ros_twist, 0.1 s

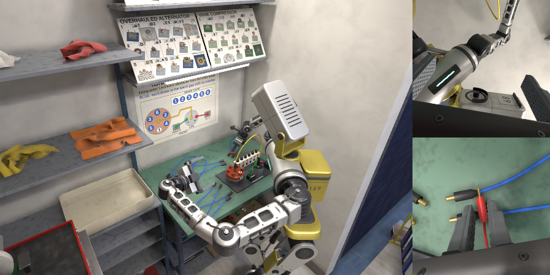R 227 -583 53, 37 -14 -92, -36 -93 0, 17. L 388 37 344, -69 -71 -13, 41 -53 74, 110. Base. Camera 342 911 1043, 4 -86 -52, -100 -5 -1

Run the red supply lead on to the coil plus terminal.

right_twist: {linear: {x: 0.016, y: -0.004, z: -0.053}, angular: {x: 0.00, y: 0.00, z: 0.00}}
right_gripper: {position: 0.017}
left_twist: {linear: {x: 0.000, y: 0.000, z: 0.000}, angular: {x: 0.00, y: 0.00, z: 0.00}}
left_gripper: {position: 0.110}
cmd_vel: {linear: {x: 0.000, y: 0.000}, angular: {z: 0.00}}
